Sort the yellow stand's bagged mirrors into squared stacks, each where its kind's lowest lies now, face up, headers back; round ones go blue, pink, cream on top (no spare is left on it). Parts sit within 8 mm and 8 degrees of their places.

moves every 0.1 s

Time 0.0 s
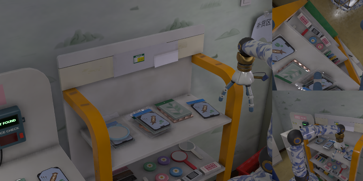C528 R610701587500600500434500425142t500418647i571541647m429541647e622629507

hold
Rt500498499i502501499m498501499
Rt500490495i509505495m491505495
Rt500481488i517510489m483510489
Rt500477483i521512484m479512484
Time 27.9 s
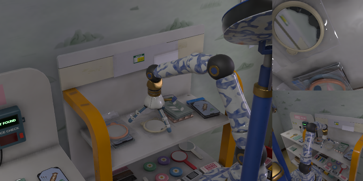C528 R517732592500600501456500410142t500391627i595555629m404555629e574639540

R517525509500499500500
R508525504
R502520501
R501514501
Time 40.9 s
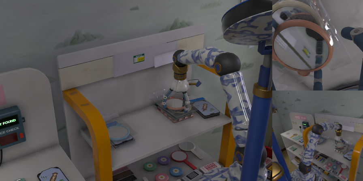C528 R550728623499600499450499413117t500422646i547527648m442534646e583642551

R514508510t501504501i508505499m503495501
R505508504501500499500t501509503i500501500m507492502
R501507501t501514503i492496500m513489501
Rt501515503i490494500m515487501
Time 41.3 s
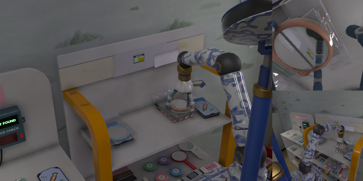C528 R554731626500600500450500414119t500423647i550529648m442535646e584643553

Rt501517502i489493499m518483500
Rt501517501
R500500500t501514502i498499500m513482501
Rt501509502i502501500m509491501
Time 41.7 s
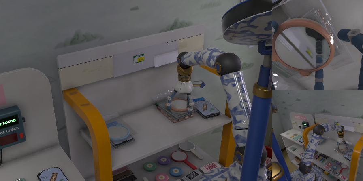C528 R554731625500600500450500414110t500424646i540523647m445537646e584643553

R500500500t500503501i502501500m502496500
Rt500500501m499500500
Rt500499500i501501500m498500500
Rt500499500i502501500m498500500
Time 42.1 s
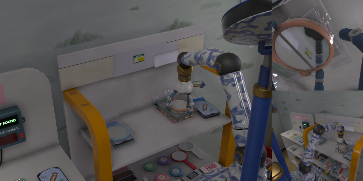C528 R554731625500600500450500414114t500422646i542524647m443538646e584643553

Rt500498500i503502500m498500500
Rt500496500i507504500m495501500
Rt500494500i515509500m490503501
Rt500491496i523513499m487505499
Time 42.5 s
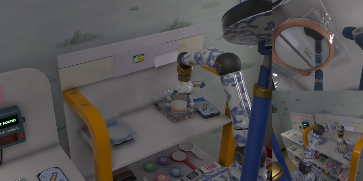C528 R554731625500600500450500414127t500417646i549529648m437540646e584643553

Rt500488493i526515496m486506496
Rt500485490i523513492m486506492
Rt500484488i519511489m484508489
Rt500486489i518510488m483509488
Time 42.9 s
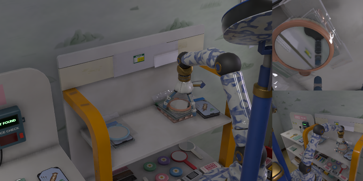C528 R554731625500600500450500414142t500400635i578545641m419547639e584643553

Rt500490491i517510488m485508489
Rt500496496
Rt500499498
hold
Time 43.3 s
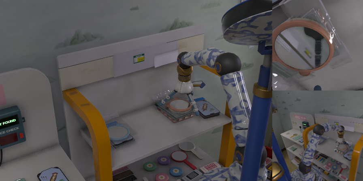C528 R554731625500600500450500414142t500391627i595555629m405555629e584643553

R500497500
R500493499
R497487497
R492483494
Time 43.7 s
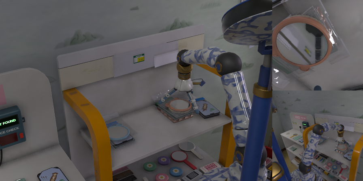C528 R553727625500600500450500414142t500392627i595555629m405555629e584642552

R479487485
R466493477500499500500
R457498471
R454499467499499500500
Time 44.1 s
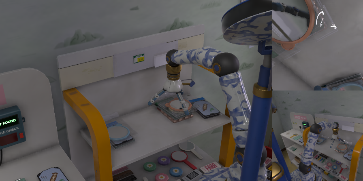C528 R537725615500600500450500413142t500392627i595555629m405555629e580641548

R451499465
R451500465500499501500
R451500465500498501500
R451500465
